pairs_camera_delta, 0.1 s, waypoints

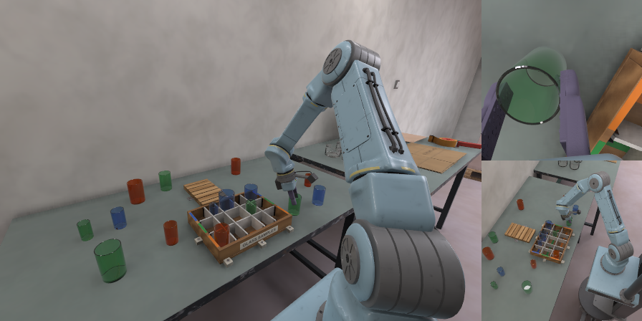R 194 147 783, 32 92 22, -35 33 -88, 44. Base. Camera 476, 1 -94 -35

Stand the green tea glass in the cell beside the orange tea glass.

position x=+0 y=-19 z=-7 grip=-10 | base forward=+0 left=+0 turn_left=+0.0
